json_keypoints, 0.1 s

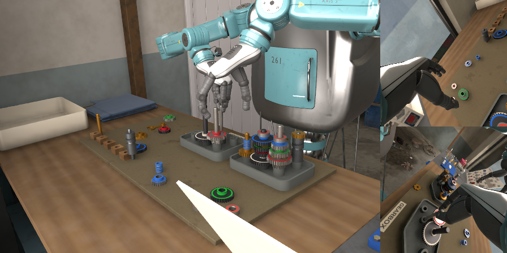R 406 -38 941, 0 0 -100, 14 99 0, 0, tips 16 36 124, 16 55 126, 7 45 63. L 567 150 1013, -1 0 -100, -94 34 1, 79, tips 15 1 124, 24 -94 125, 6 -94 125. Base. Camera 1048 652 1227, -57 -75 -34, -78 62 -6
{"right": {"points": [405.8, -38.6, 1061.1, 405.0, -48.2, 941.0, 407.8, -28.4, 941.1], "thumb": [15.8, 35.7, 124.1], "index": [16.1, 54.8, 125.9], "middle": [6.5, 44.7, 63.3]}, "left": {"points": [567.9, 150.2, 1133.3, 520.3, 166.8, 1013.6, 613.9, 133.3, 1013.0], "thumb": [14.9, 0.5, 124.5], "index": [24.2, -93.6, 125.1], "middle": [6.5, -94.2, 125.4]}, "base": [0.0, 0.0, 0.000]}

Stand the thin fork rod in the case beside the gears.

{"right": {"points": [403.3, -44.9, 1058.9, 403.8, -50.9, 938.6, 406.7, -30.7, 939.3], "thumb": [18.0, 48.3, 120.1], "index": [18.3, 42.1, 120.6], "middle": [6.5, 44.7, 63.2]}, "left": {"points": [567.7, 150.0, 1133.2, 520.1, 166.6, 1013.5, 613.8, 133.1, 1012.9], "thumb": [14.8, 0.4, 124.5], "index": [24.1, -94.0, 126.0], "middle": [6.4, -94.4, 125.4]}, "base": [0.1, 0.0, 0.000]}
